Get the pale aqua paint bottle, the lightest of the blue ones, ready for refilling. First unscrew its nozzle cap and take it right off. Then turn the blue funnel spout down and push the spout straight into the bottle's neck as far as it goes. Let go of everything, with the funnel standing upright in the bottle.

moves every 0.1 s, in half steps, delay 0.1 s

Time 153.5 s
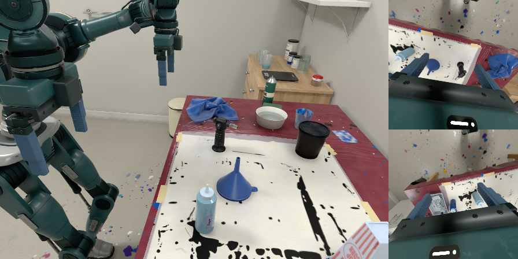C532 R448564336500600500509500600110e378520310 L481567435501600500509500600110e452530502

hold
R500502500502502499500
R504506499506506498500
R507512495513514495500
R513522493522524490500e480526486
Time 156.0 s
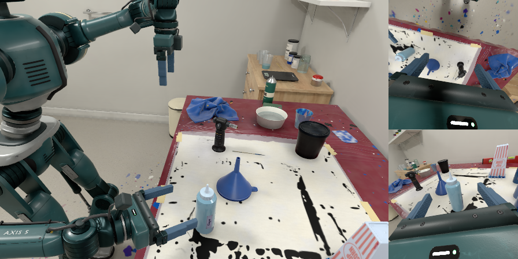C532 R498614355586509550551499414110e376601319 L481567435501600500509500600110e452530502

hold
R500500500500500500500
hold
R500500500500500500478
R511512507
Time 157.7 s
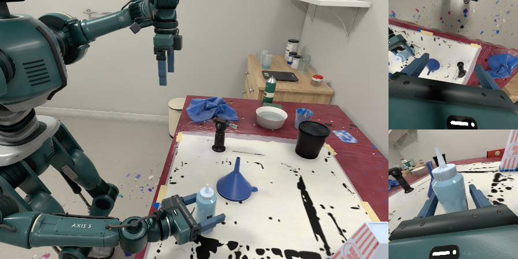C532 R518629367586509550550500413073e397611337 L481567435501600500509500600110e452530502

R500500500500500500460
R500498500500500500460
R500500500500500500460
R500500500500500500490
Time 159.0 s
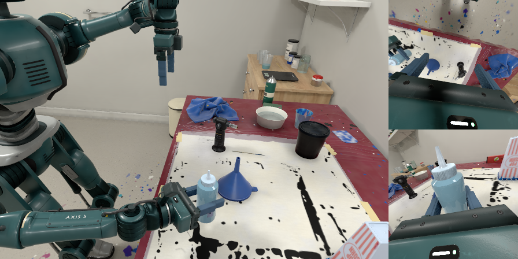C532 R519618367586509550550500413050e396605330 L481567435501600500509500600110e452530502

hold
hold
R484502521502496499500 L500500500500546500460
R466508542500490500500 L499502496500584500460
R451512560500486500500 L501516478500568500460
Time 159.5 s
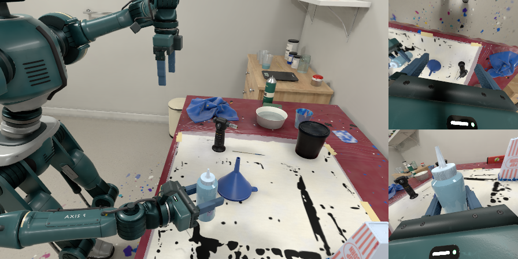C532 R517618369586509551551501414050e396605330 L481567435501600500522500597107e452530502

R441514572500482500500 L504530458500536500461
R437512578500482500500 L505546437500522500500
R435508579499482498500 L505556424500522500500
R433508575499482498500 L505558420500524500500
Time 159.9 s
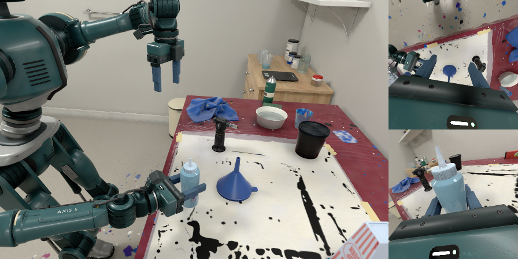C532 R505620384579509560561500420050e389607329 L482573426500600500556500583071e454534494

R435510572500482500500 L504558418500526500500
R445516560502486499500 L506556415498526501500
R460522542502490499500 L506554417497524499500
R478516523500494500500 L504546428499522498500
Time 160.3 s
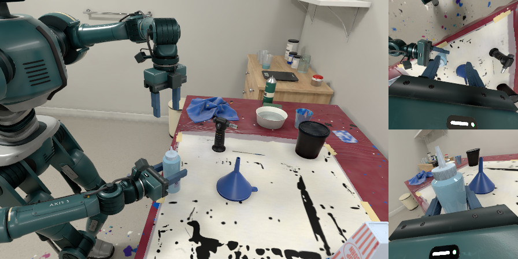C532 R492623399571509569570500428050e384610330 L483585408500600500571500571059e453540477

L504536446499516498500
L502526470500508500500
L503516490
L502508499
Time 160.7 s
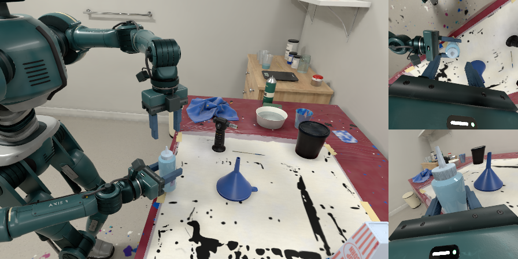C532 R489625402570508571572500430050e382611331 L483594397499600501579500562059e449545463

L500502500497500499500
hold
hold
L500522500
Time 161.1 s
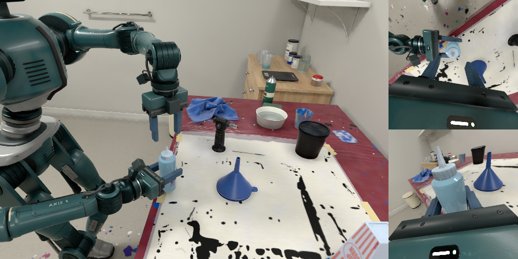C532 R489625402570509571572500430050e382611331 L484595396500600500579500561059e449545463

L499546498500500500495
L499566498
L497572497
L497558499
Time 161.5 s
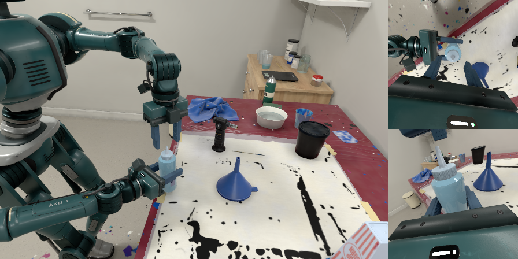C532 R489625402570509571571500430050e382611331 L484604396500600500579500561054e450550463

L497538499
L500518500
hold
hold
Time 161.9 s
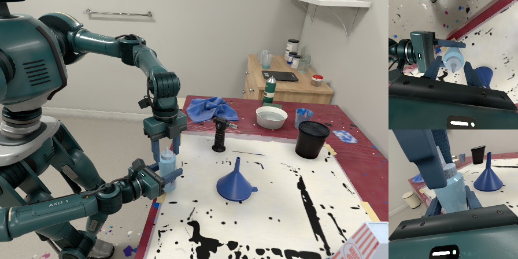C532 R489625402570509571572500430050e382611331 L483613396500600500579500561054e450555463

L500498500500500500460
L500498500500500500460
L500500500500500500460
L500500500500500500460
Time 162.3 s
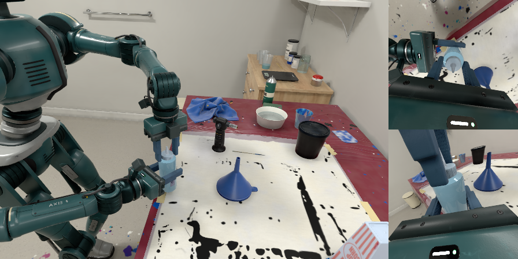C532 R489625402570509571572500430050e382611331 L484613396500600500579500561041e450555463

hold
hold
L498500501500492500500
R500500500500506500500 L500500500500454500500
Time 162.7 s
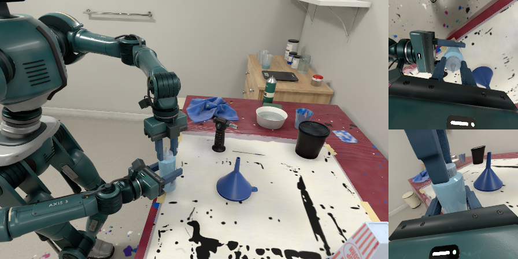C532 R489625402570509571571500430050e382611331 L484613396500600500579500561034e450555463

R503500497500512500500 L500500500500412500500
R503500497500516500500 L500500500503392501500
R503500497500516500500 L500500500503388501500
R503500497500516500500 L498500501500388500500
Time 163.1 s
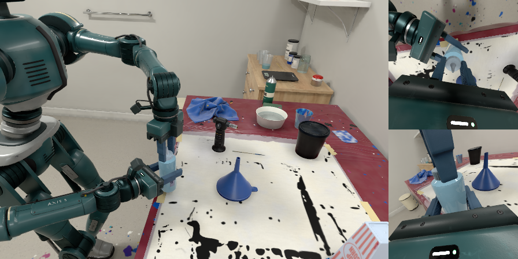C532 R489626401574508567567501426050e381611331 L484613396500600500537500593034e449554463

R501500497497514499500 L498500501500388500500
R503500497497512499500 L498500501501392502500
R503500497499512498500 L500500500501390502500
R503500497499514498500 L498500501503390503500
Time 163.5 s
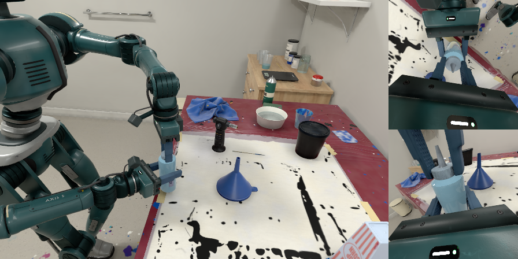C532 R490626401581509558559501419050e381611330 L484613396501600499456501590034e450554464

R501498497499514498500 L498500501501388504500
R503498497499514498500 L498498501501390502500
R504498499497514499500 L499498503501390502500
R504500499499514498500 L498500501501390504500
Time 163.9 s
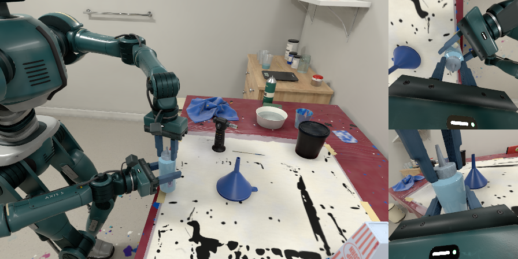C532 R490626400586509550550501413050e381611330 L484613396501600500404501528034e450554463

R503500497499514498500 L497500499501388504500
R503500497500514500500 L496500499501390502500
R503498497500514500500 L496498499501392502500
R503500497500514500500 L496500499501392502500
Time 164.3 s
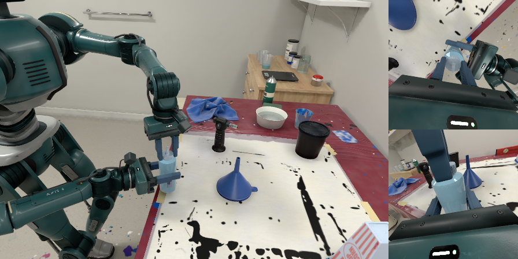C532 R490626399591509540540500408050e381611331 L484613396501600500415501448034e450554463

R505500496500514500500 L497500499501390502500
R505500496500514500500e498514518 L497500499499390503500
R504500499500514500500 L496500499499390503500
R504500499502514499500 L496500499501390502500
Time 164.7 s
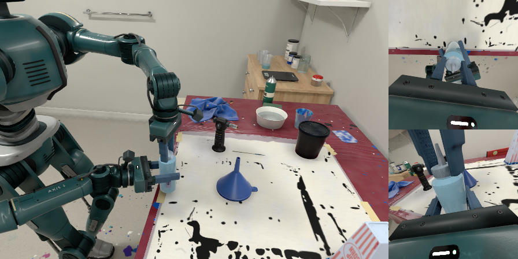C532 R491626398595509530530499405050e381613333 L484613396501600500480500402034e449554463

R503500497503514501500 L497498499501388502500
R505500496501514502500 L497498497498390501500
R503500497501514502500 L497500499498390501500
R503502497503514501500 L497500499499390503500
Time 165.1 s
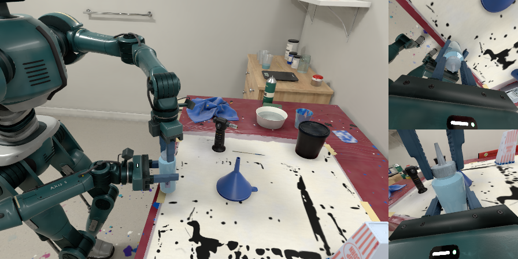C532 R491626398598508520520499402050e380616337 L484613396501600501559500419034e449553463

R503502497502514499500 L497500499501390502500
R503502497502514499500 L497500499500390500500
R501500497501512502500 L497498499500396500500
R502500499501508502500 L497492499499436503500
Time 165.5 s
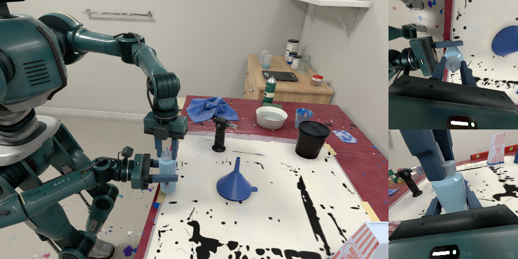C532 R491627397599508510510500400050e380619342 L484613396501600500599499489034e449553463

L500488500
L500492500500496500500
hold
hold
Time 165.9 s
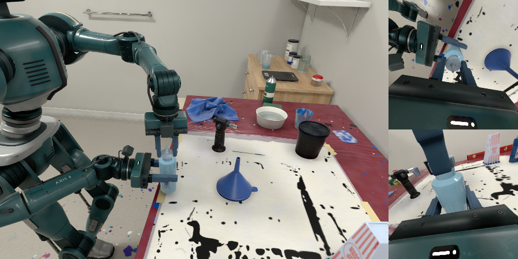C532 R491627397599509506506501400050e380620343 L484611396500600500598500517034e449552463

hold
L500480500
L500462500
L500456500
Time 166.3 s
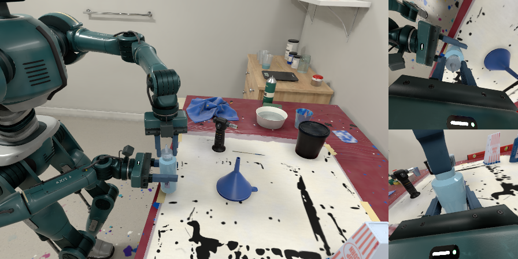C532 R491627397599509506506501400050e380620343 L484610396500600500598500517034e449551463

R501496497 L500464500
R514484486500496500500 L500478500
R530470470500490500500 L501496504500502500500
R547474453500484500500 L506516523500506500500
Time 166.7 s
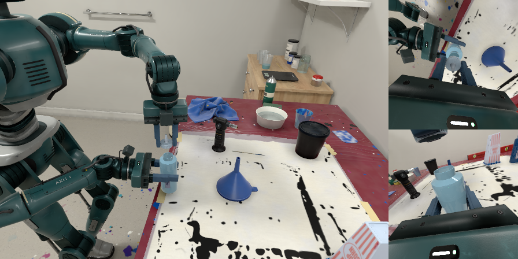C532 R492625396599509508508501400050e381619342 L483602396500600500598500517034e449547463

R561482438500478500500 L514532546500510500500
R565492432500476500500 L522546568498516501500
R564498428500478500500 L526556580501520502500
R558504430500478500500 L526558584501520502500
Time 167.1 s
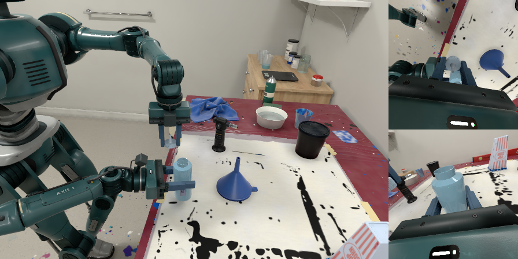C532 R505621383597508522522501402050e387610331 L486608405500600500600500510034e453550472

R556510431498478501500 L527558586500520500500
R547526441498482501500 L527560586500520500500
R532540459501486502500 L527560582500520500500
R515538478 L526566578500518500500
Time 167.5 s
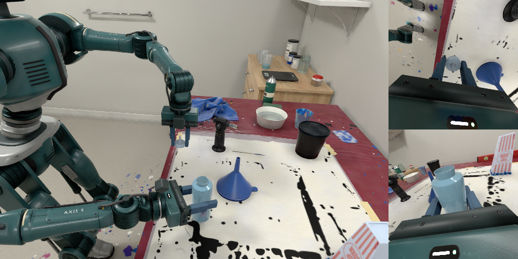C532 R517624369593508537537500407050e393609333 L492621423500600500600500494034e456556488

R506524492500498500500 L522574568500516500500
R498512501 L513582542
L504582518500504500500
L501560504
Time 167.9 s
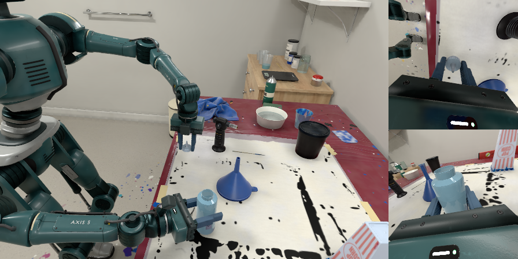C532 R519629366591509540540500408050e395612338 L497637437499600500599501483034e455564497

R500504500500500500530 L501532502499500498524
L500512500
hold
hold
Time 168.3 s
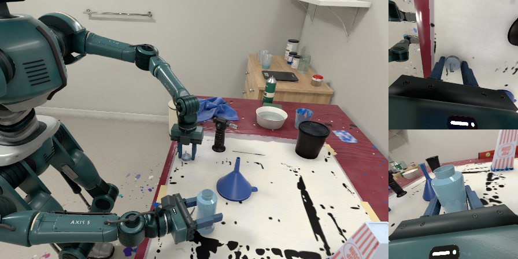C532 R519630366591509540540500408059e395612338 L497646438500600500598500482044e454569495

hold
hold
R497496499 L500496500
R485480493500502500500 L496470501
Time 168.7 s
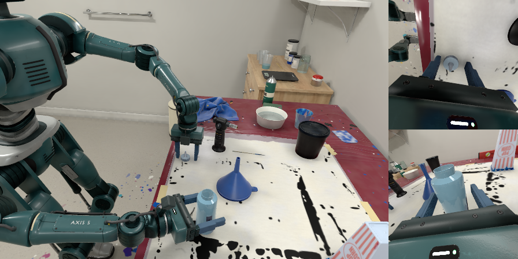C532 R519630366591509540540500408080e395612338 L497646438500600500598500482058e454569495

R469460484500504500500 L491442505
R453440476499506498500 L476418511
R446428475499508498500 L460410519e503442550
R454418489501512497500 L442416527
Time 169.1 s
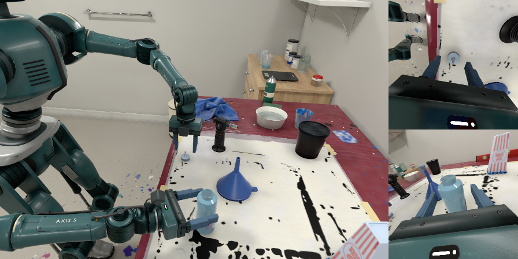C532 R513622363592509537537500407080e388608329 L495635439500600500598500483058e455562501

R469416509501516497500 L427426535
R498424537501520496500e530440466 L422432538
R523434558501526496500e560474502 L424434538
R536448570501528497500 L433444533
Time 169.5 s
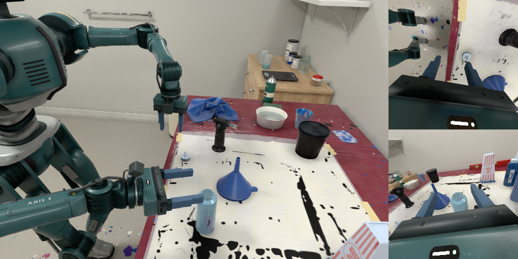C532 R506605364596506526526500403080e386593316 L480618446501600499598499483058e453551515

R537458574501530497500 L446456526
R538482578499532496500 L469476513
R537508580499532496500
R533534573501532497500
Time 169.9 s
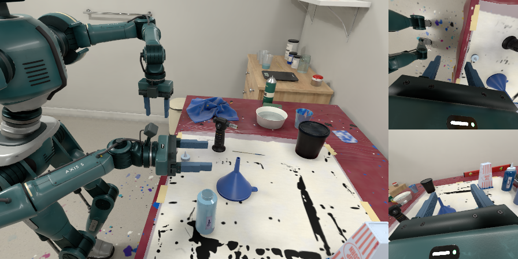C532 R514597381600504504504499400080e403598328 L469608451501600499598499483058e450546524

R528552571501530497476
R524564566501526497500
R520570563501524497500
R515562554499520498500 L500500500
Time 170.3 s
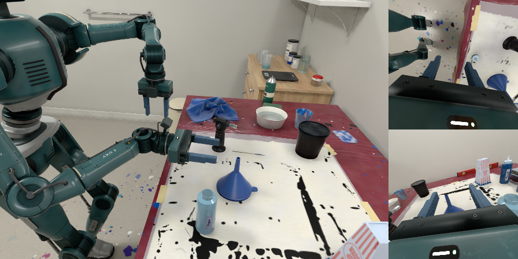C532 R521606396598502482482500402069e414609353 L469609451500600500598500483058e450546524

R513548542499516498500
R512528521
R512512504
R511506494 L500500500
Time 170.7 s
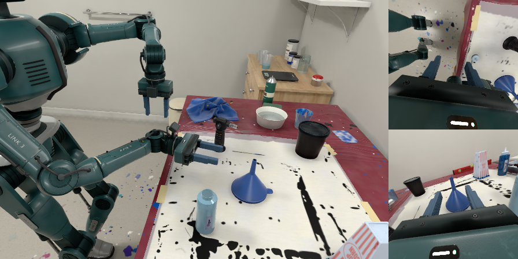C532 R524616405596500470470500404056e417612369 L469609451500600500598500483058e450546524

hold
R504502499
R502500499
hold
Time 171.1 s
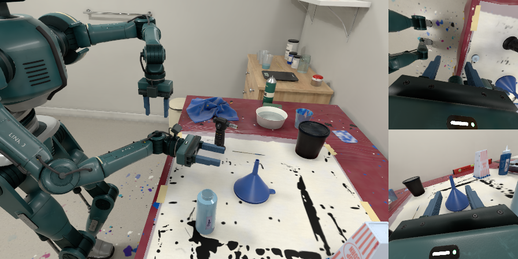C532 R525617404596500471471500404056e418611369 L469609451500600500598500483058e450546524

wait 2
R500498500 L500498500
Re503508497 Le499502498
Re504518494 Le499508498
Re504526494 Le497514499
